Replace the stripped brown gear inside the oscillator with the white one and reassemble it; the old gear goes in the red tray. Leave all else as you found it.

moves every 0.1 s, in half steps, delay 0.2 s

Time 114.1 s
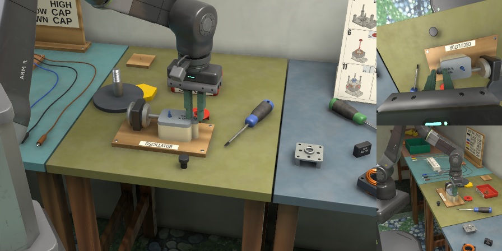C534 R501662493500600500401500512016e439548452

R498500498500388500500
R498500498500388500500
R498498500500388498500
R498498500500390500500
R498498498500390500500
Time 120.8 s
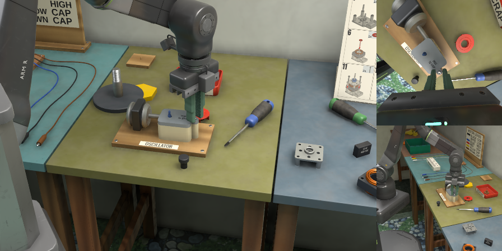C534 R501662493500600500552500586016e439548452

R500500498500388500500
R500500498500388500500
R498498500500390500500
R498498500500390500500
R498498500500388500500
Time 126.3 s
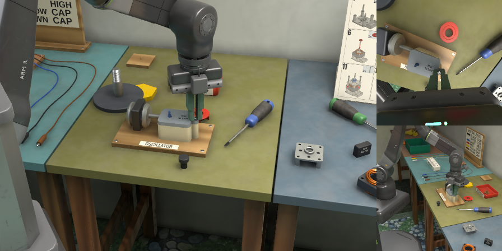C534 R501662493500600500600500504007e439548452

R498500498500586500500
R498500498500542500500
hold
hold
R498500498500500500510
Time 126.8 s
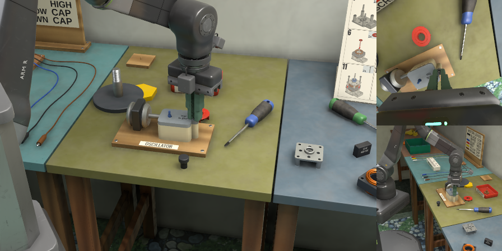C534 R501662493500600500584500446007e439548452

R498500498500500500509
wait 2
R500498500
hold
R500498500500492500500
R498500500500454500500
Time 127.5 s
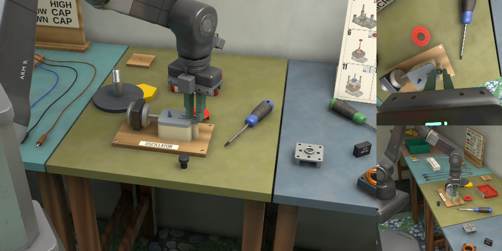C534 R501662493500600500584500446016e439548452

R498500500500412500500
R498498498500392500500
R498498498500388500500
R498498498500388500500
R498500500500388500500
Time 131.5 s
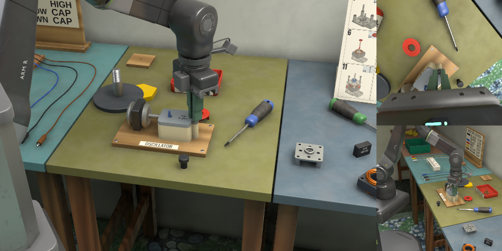C534 R501662493500600500543500410007e439548452

R498500498500608500500
R498500498500608500500
R498500500500608500500
R498500500500608500500
R498500500500608500500
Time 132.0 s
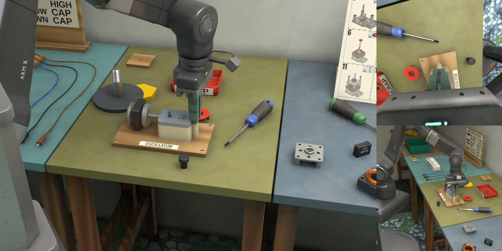C534 R501662493500600500447500415007e439548452

R498500500500610500500
R498500500500610500500
R498500500500608500500
R498498500500608500500
R498498500500608500500
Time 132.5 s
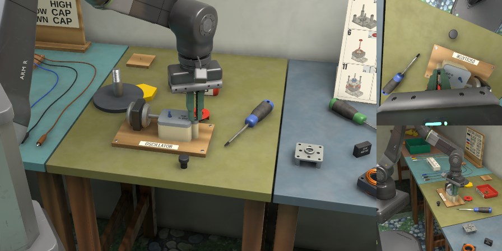C534 R501662493500600500400500500007e439548452

R500498500500608500500
R500500500500610500500
R500500500500612500500
R500500500500612498500
R498500498500612500500
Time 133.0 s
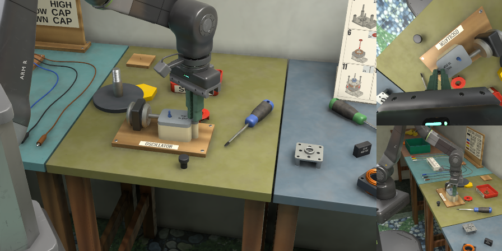C534 R501662493500600500447500585007e439548452

R498500498500612500500
R498500500500604500500
R498500500500566500500
R498500500500526500500
hold
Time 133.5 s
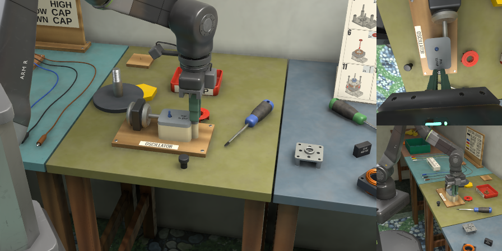C534 R501662493500600500531500595007e439548452

hold
R498500500500502500510
hold
hold
hold
hold
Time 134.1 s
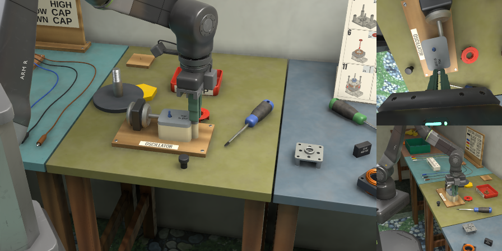C534 R501662493500600500533500594014e439548452

hold
R498496498
R498488498
R498478498500500498520
R497470490
R493470477
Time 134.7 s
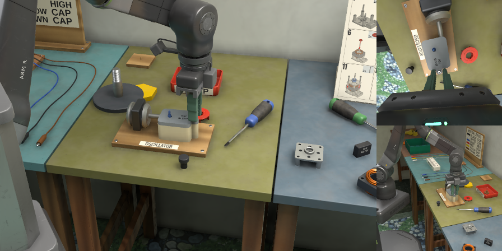C534 R501660493500600500534500594016e438548451

R486482451
R480494432
R479508424
R479520426
R483530440
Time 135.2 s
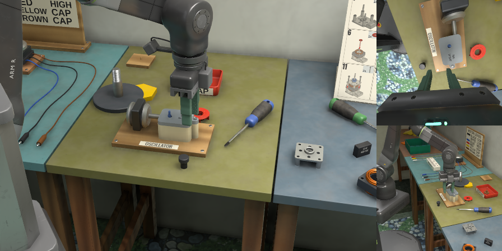C534 R497657479501600500534500594036e432543442

R487532457
R491528475
R494524487
R497520494
R498514498
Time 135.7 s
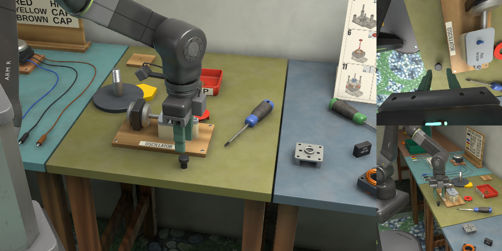C534 R495665469500600500534500594036e433543440

hold
R498502500
hold
hold
R498508500
R498520500
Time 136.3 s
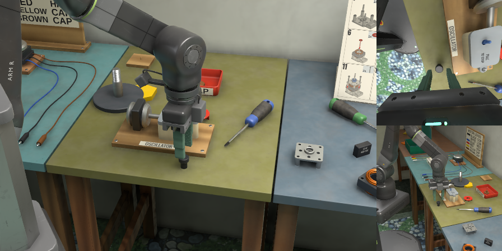C534 R495667469500600500534500594036e434543441

R498528500
R498528500
R498524500
R498518500
R498510498
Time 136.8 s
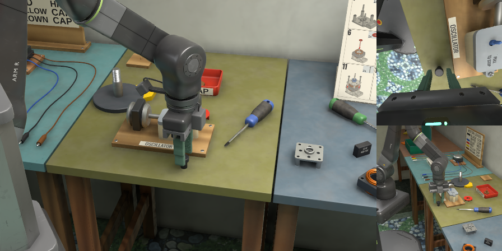C534 R495673469500600500534500594036e438545444

hold
hold
R498498500500500500464
hold
hold
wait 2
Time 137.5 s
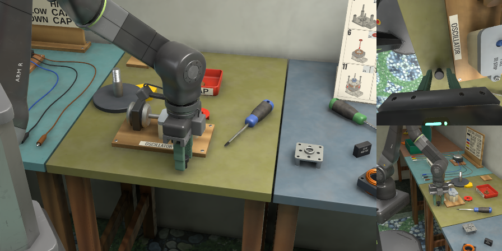C534 R494675469500600500534500594036e439546445

hold
hold
hold
R498486500
R498472500
R497460506
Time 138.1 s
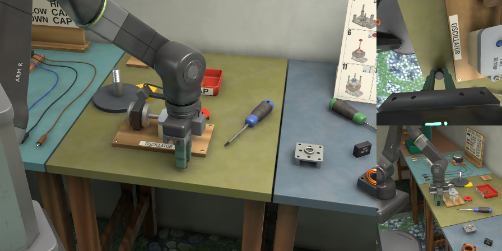C534 R494674469500600500534500594021e438545444

R494452519
R486442540
R481434559
R476434571
R477442577
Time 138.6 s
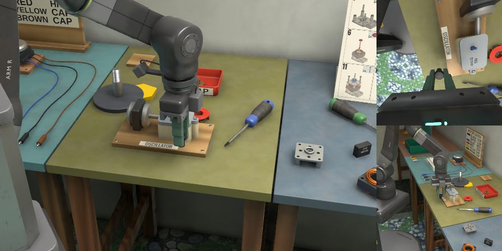C534 R492660477501600500534500594021e430542441

R476458573
R479476565
R485498546
R491514527
R495520511
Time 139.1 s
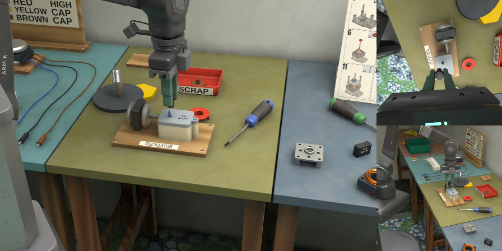C534 R487651495500600499534501594021e427542445

R496518500
R498510498
hold
hold
R500500498
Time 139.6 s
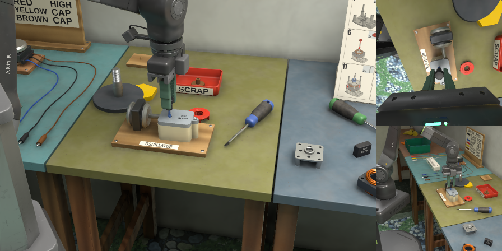C534 R487655496500600500534500594021e428543447

R500502498
R500506498
R498508500
R498508500
R498508500
R498508498
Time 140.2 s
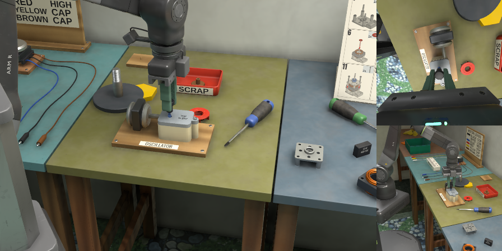C534 R487656496500600500534500594021e429544448

R498506498
hold
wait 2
R500502500
R500506500
R498508498
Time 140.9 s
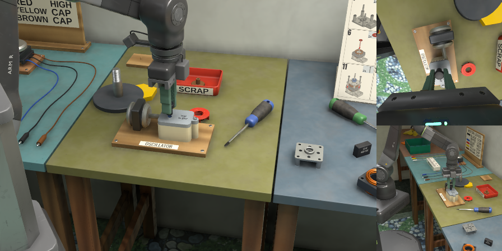C534 R487658496500600500534500594021e429544449

R498510498
R498514498
R498516498
hold
hold
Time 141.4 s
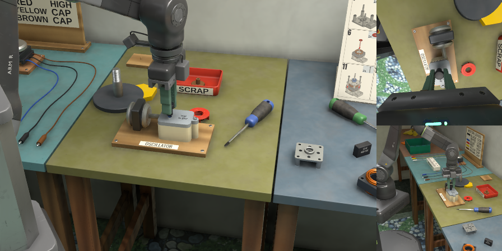C534 R487658496501600500534500594021e429544449

R500506498
R500498498
R500494498
R498488500
R498488500
R498490498
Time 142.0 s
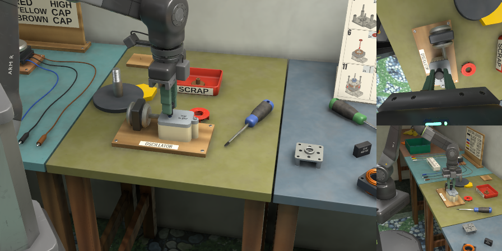C534 R487657496500600500534500594021e429544449

hold
hold
R498498500
R498504500
R500508498
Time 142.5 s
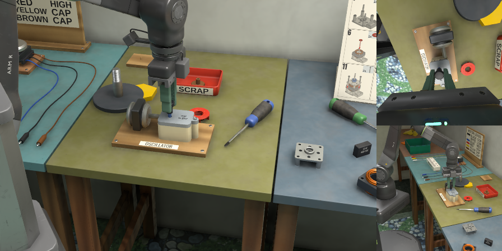C534 R487657496500600500534500594021e429544448

R500508498500500502515
R498504498
hold
hold
hold
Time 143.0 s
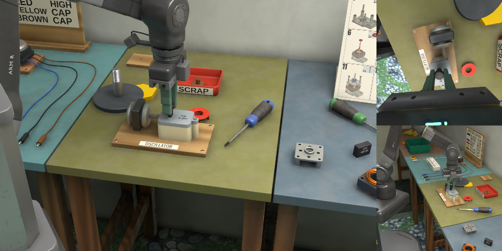C534 R487658496500600500534500594025e429544449

hold
R498498500500500498515
R498484500
R498464498
R500440498
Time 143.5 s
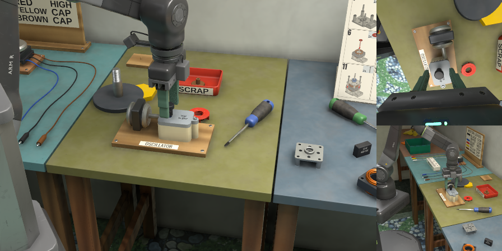C534 R487657496500600500534500594051e429544448

R500426498
R498426498
R498436500
R500452500
R500470500
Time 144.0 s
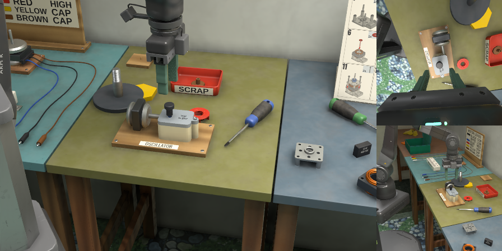C534 R487640496500600500534500594051e423541441

R498486500
hold
R498498498
hold
hold
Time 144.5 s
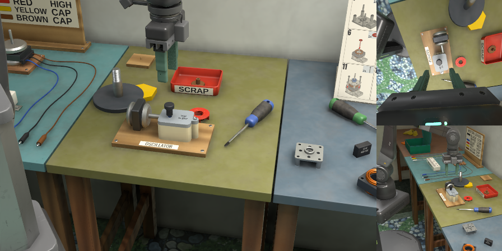C534 R487636496500600500534500594051e422540440

hold
hold
hold
hold
hold
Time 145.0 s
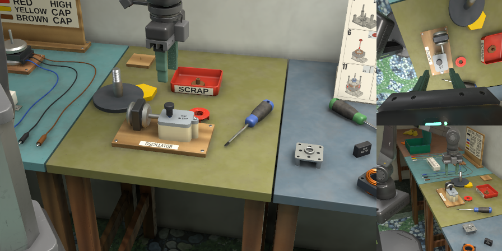C534 R487636496500600500534500594051e422540440

hold
hold
hold
hold
hold
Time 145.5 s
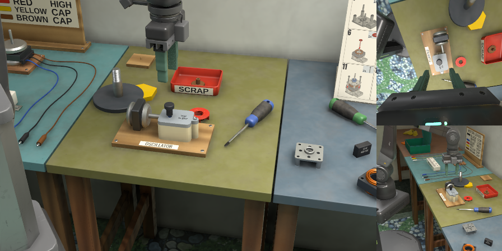C534 R487636496500600500534500594051e422540440

hold
hold
hold
hold
hold
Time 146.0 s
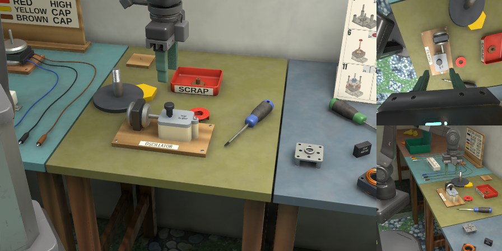C534 R487636496500600500534500594051e422540440

done
